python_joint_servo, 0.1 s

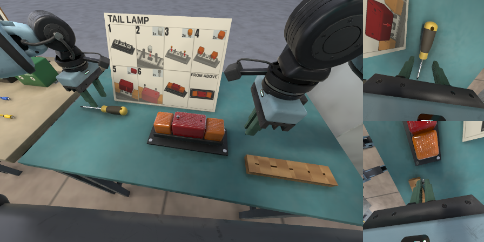R joints 148 42 -98 123 110 -87 -5, 407 -154 123, 1 0 -100, 100 -10 1, 8. L joints 137 54 -101 95 -81 90 -56, 544 326 67, 0 0 -100, -99 12 0, 46. Torso joints 331. Base. Head 4 52. Camera 213 5 384, 62 4 -79, 6 -100 0
right.servo_j([2.579, 0.728, -1.718, 2.146, 1.924, -1.518, -0.088])
right.gripper.move(0.008)
left.servo_j([2.386, 0.939, -1.769, 1.662, -1.422, 1.566, -0.985])
left.gripper.move(0.046)
torso.move(0.331)
base.move(0.000, 0.000, 0.000)
head.move(0.063, 0.907)

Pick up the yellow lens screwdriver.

right.servo_j([2.581, 0.564, -1.696, 2.020, 1.951, -1.507, -0.053])
right.gripper.move(0.005)
left.servo_j([2.388, 0.940, -1.768, 1.663, -1.421, 1.567, -0.985])
